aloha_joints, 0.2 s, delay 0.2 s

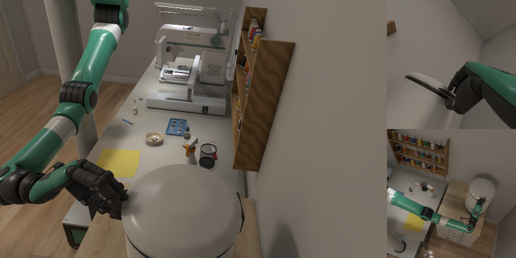R joints 89 58 32 106 -77 -93, 352 -781 357, 91 -21 -36, 35 -9 93, 24, tips 22 36 153, 30 80 155, 6 80 154. Camera 517 -1128 793, -4 83 -56, 99 10 7
[1.556, 1.020, 0.560, 1.857, -1.336, -1.624, 0.20, 0.022, 0.036, 0.153, 0.030, 0.080, 0.155, 0.006, 0.080, 0.154]

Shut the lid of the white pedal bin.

[1.587, 0.983, 0.653, 1.832, -1.351, -1.558, 0.31, 0.021, 0.027, 0.153, 0.030, 0.089, 0.154, 0.006, 0.089, 0.154]
